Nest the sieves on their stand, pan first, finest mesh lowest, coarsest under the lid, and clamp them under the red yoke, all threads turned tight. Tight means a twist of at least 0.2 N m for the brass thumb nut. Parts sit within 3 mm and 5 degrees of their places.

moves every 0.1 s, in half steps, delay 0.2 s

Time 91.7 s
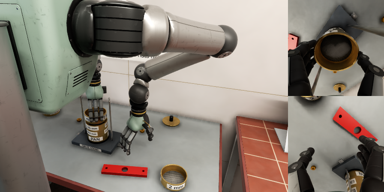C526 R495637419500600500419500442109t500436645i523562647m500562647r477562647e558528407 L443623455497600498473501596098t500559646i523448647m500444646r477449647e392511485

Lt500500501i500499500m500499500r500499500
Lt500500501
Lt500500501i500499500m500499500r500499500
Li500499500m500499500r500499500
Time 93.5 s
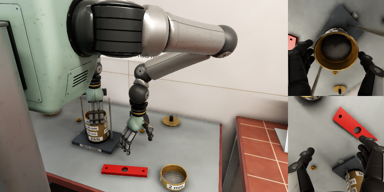C526 R495637419500600500419500442109t500436645i523562647m500562647r477562647e558528407 L443624455497600498473501596110t500564645i523438647m500437646r477437646e391512485

L499498498
hold
R509500491t500497500i500504500m500503500r500504500 L499484498
R529502477t500496500m500504500 L497462499
R552504460m500503500e543504416 L496434502e487450502
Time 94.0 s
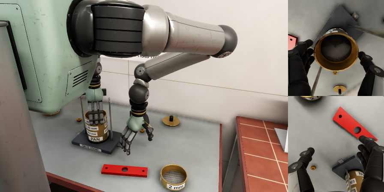C526 R496637418500600500419500442110t500435645i523563647m500563647r477563647e559528406 L443623455497600498473501596110t500564645i523438647m500437646r477437646e391511485

R571508446502498499500e551504380 L495410503e479432499
R583510438e549504354 L485398510e462426497
R586510434499498498500e537494351 L470402520e442430491
R586508436499498498500e523480360 L453412535
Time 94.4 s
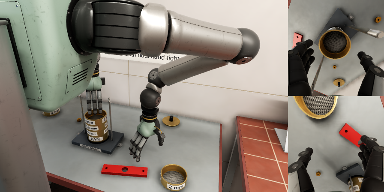C526 R510639408500600501419500441116t500432645i523566647m500566647r477566647e569528382 L441605456497600498473501596110t500564645i523438647m500437646r477437646e386498485

R582506441e510474369 L437428548
R569506450e499482388 L425448556
R552504460 L417466562
R530502476500498500500 L414480564500500500500
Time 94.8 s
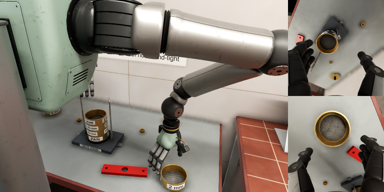C526 R528641396500600500420500441117t500432645i523566647m500566647r477566647e572524353 L429589465498600498473501596110t500564645i523438646m500437646r477437646e366487482

R512500492 L414490564502500499500
L414494564
R497498499 L413494567502498499500
L412502565e424512469
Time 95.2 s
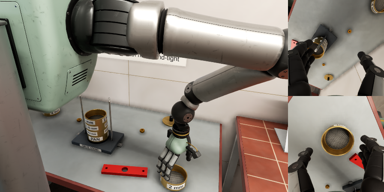C526 R532641393499600500420500440117t500432645i523566647m500566647r477566647e571523347 L411587480499600499473501596110t500564645i523438646m500437646r477437646e344488477

L414516561502500499500e436516472
L421536556
L432558548
L447580538
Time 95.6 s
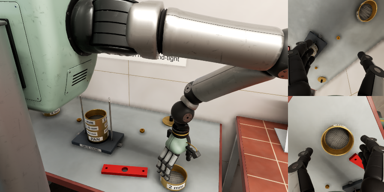C526 R532641392500600500420500440117t500432645i523566647m500566647r477566647e571523347 L392592495500600499473501596110t500564645i523438646m500437646r477437646e329492471

R500500500 L467594523
L482602509e505564515
L494604501e507578514
L498602496
